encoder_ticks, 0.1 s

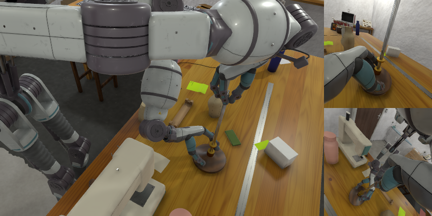R joints 108 6 -108 49 125 -113 -148, 744 -6 1114, 1 0 -100, -98 -20 0, 1, tips 22 47 154, 30 65 155, 5 71 155. L joints 90 12 -130 92 16 -86 -172, 732 -8 819, 68 -26 -69, -48 -86 -15, 64, tips 20 -15 153, 30 -100 155, 6 -100 154. Torso joints 545. Base. Camera 657 -584 1602, -14 70 -70, 97 23 3
3279,2112,820,2608,3465,764,365,1,22,47,154,30,65,155,5,71,155,3075,2185,569,3089,2235,1066,92,64,20,-15,153,30,-100,155,6,-100,154,545,0,0,2048

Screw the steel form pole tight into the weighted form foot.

3267,2170,852,2635,3560,870,631,0,24,65,146,29,52,149,6,62,151,3071,2184,566,3082,2235,1069,92,62,18,-19,153,30,-100,155,5,-102,155,545,0,0,2048
